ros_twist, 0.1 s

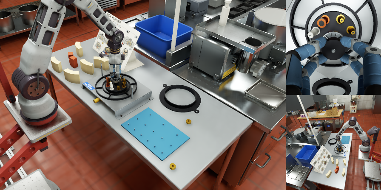R 741 -4 145, -1 1 -100, 70 71 0, 24, tips 19 -20 145, 18 20 145, -18 20 145, -18 -19 145. Base. Camera 31 -988 1012, 52 55 -65, 74 -67 3

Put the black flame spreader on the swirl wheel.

twist: {linear: {x: 0.000, y: 0.000, z: -0.048}, angular: {x: 0.00, y: 0.00, z: 0.00}}
gripper: {position: 0.009}
thumb: {thumb_x: 0.000, thumb_y: 0.000, thumb_z: 0.000}
index: {index_x: 0.000, index_y: 0.000, index_z: 0.000}
middle: {middle_x: 0.000, middle_y: 0.000, middle_z: 0.000}
ring: {ring_x: 0.000, ring_y: 0.000, ring_z: 0.000}
cmd_vel: {linear: {x: 0.000, y: 0.000}, angular: {z: 0.00}}
